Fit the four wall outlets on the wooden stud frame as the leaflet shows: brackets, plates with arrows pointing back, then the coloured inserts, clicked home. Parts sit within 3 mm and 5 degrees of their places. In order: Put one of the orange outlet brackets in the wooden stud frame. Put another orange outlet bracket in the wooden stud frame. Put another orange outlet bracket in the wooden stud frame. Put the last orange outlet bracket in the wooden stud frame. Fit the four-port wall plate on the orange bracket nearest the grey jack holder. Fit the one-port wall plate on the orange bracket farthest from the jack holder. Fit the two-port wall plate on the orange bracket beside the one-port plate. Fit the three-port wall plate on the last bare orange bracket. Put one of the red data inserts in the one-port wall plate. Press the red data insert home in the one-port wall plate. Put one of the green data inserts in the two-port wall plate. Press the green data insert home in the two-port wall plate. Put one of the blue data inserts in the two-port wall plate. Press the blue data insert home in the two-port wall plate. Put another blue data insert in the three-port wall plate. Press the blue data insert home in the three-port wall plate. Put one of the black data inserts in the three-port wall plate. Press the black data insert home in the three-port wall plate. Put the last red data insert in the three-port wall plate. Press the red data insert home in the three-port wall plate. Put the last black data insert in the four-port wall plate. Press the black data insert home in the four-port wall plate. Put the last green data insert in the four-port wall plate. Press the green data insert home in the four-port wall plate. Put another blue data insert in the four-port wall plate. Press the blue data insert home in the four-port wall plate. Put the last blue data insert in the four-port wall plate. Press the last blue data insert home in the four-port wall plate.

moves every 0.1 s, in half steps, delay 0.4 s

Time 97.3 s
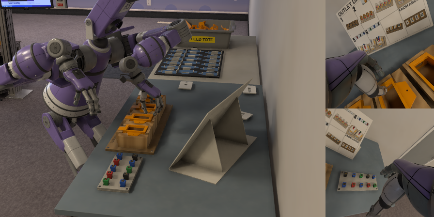C523 R432647608500600500576500435096t515488623i521606624m504606625r487607622e346632634 L486682681497600502403497523025t515474625i524434625m506434625r490460566e518609730

L548502520500484500500t500502500i500497500m500497500
L596504540501470498500t500508500i500491500m500492500
L623506551501462498500t500513500i500486500m500487500e543508585
L621506549501460498500t500517500i500484500m500484500e535508581
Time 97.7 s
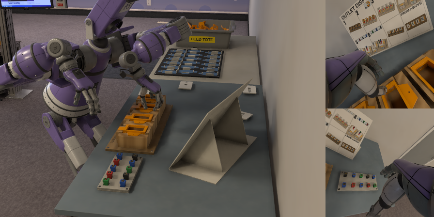C523 R432647608500600500576500435096t515488623i521606624m504606625r487607622e346632634 L486679681497600502403496523026t515474625i524433625m506433625r490460566e518607732

L620504548498460499500t500518500i500483500m500482500e528508581
L619504550500460497500t500517500i500484500m500484500
L621502549500462497500i500490500
L621502549501460498500
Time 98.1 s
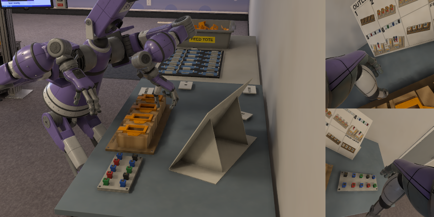C523 R432647608500600500576500435096t515488623i521606624m504606625r487607622e346632634 L505680688497600502400497503046t515483625i524422625m506423625r490460566e524608742

L617504549501462498500e509512550
L619504550501460496500e506510541
L620504548501462496500e505512532
L620504548500460497500e506516522
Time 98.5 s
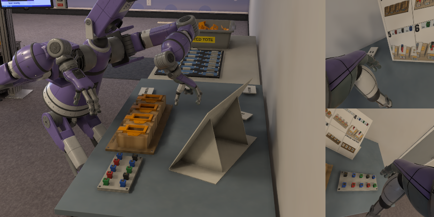C523 R432647608500600500576500435096t515488623i521606624m504606625r487607622e346632634 L529680698497600501403497476083t515502625i524404626m506405625r490460566e529611758

L618504547500462497500e505516514
L620504548500462497500e504516501
L615504547500462497500e505520487
L612508545500462497500e504520475
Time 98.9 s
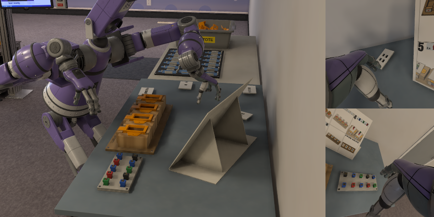C523 R432647608500600500576500435096t515488623i521606624m504606625r487607622e346631634 L554681708498600501413499450084t515503625i524404626m506404625r490460566e531614767

L590522535501470496500
L564536525501480496500
L531530509
hold
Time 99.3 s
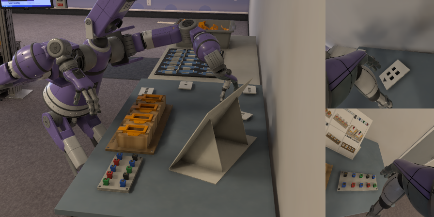C523 R432647608500600500576500435096t515488623i521606624m504606625r487607622e346632634 L578682718498600500431499428084t515503625i524404626m506404625r490460566e532617768

L501500498500500497500
hold
hold
L500530500
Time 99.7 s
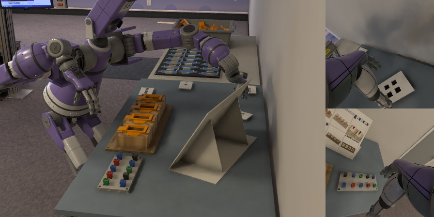C523 R432647608500600500576500435096t515488623i521606624m504606625r487607622e346631634 L590687723500600500440500420084t515503625i524404626m506404625r490460566e533623763

L500560500499498502500
L500576500
L500566500
L500550500
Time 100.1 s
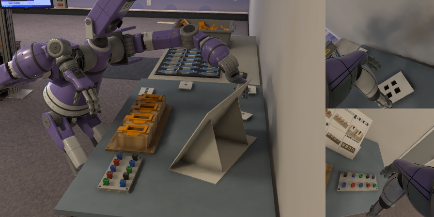C523 R432647608500600500576500435096t515488623i521606624m504606625r487607622e346631634 L590688723501600500440500420084t515503625i524404626m506404625r490460566e533623763

L500534500
L498518499
hold
L500500500
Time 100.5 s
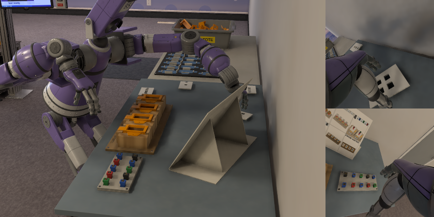C523 R432647608500600500576500435096t515488623i521606624m504606625r487607622e346631634 L590701723500600500441500419084t515503625i524404626m506404625r490460566e533629762

Lt500499500i500502500m500503500
Lt500497500i500504500m500505500
Lt500497500i500504500m500505500
Lt500497500i500504500m500505500
Lt500497500i500504500m500505500
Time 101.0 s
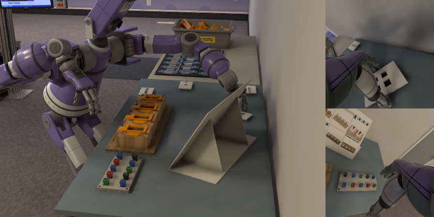C523 R432647608500600500576500435096t515488623i521606624m504606625r487607622e346631634 L589705723500600500441500419084t515503625i524404626m506404625r490460566e533632761

Lt500497500i500504500m500505500
Lt500497500i500504500m500505500
Lt500497500i500504500m500505500
Lt500502500i500505500m501500500
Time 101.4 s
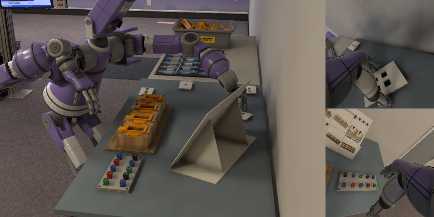C523 R432647608500600500576500435096t515488623i521606624m504606625r487607622e346631634 L589705723500600500441500419076t515500625i524408626m506410625r490460566e533632761

Li500505500m500499500
Lt499500500i500499500m500501500
Lt500493500i500499500m500503500r500500499
L500498500t500489500i500502500m500505499r500500497
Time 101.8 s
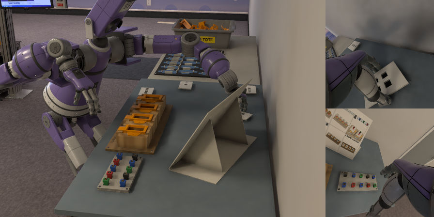C523 R432647608500600500576500435096t515488623i521606624m504606625r487607622e346631634 L589705723500600500441500419068t516497625i524414625m506415625r490460566e533632761

L500488500t500492500i500504500e500486497
L500474500t500493500i500506500m500506499r500500497
L500456500r500500497
L500444500t500492501
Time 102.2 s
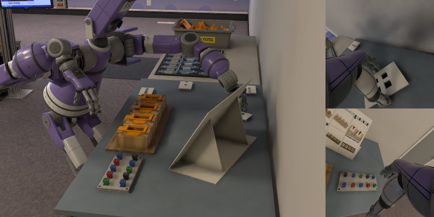C523 R432647608500600500576500435096t515488623i521606624m504606625r487607622e346631634 L589705723500600500441500419067t515497625i524414626m506415625r490460566e533632761

L500460500i499503500r500500497
L500484500
Lt500491500r500499497
hold
